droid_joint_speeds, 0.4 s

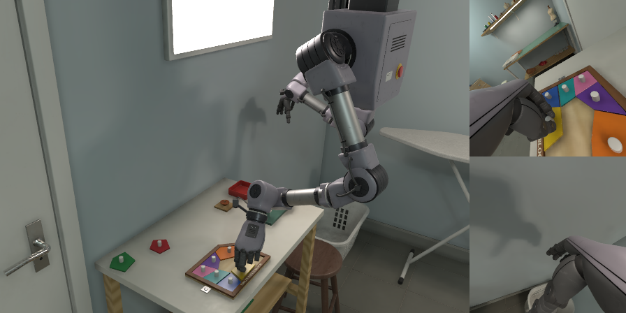R joints 3 12 110 -12 -81 41, 479 -387 1079, 6 1 -100, 78 -62 4, 96, tips 15 -12 123, 26 105 124, 5 106 125, -16 106 122, -40 102 103. L joints -36 3 102 -34 -81 120, 137 402 881, 2 3 -100, 30 -95 -3, 5, tips 15 -36 124, 21 -55 126, 5 -56 125, -12 -43 56, -28 -40 51. Torso joints 666. Base. Camera -421 1202 1671, 55 -73 -41, -80 -61 2

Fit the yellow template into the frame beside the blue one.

[0.00, 0.00, 0.00, 0.00, 0.00, 0.00, 0.00, 0.000, 0.000, 0.000, 0.000, 0.000, 0.000, 0.000, 0.000, 0.000, 0.000, 0.000, 0.000, 0.000, 0.000, 0.000, -0.01, 0.02, -0.04, 0.01, 0.04, 0.03, 1.00, 0.003, -0.005, -0.002, 0.000, 0.000, 0.000, 0.000, 0.000, 0.000, 0.000, 0.000, 0.000, 0.000, 0.000, 0.000, 0.000, 0.000, 0.000, 0.000]
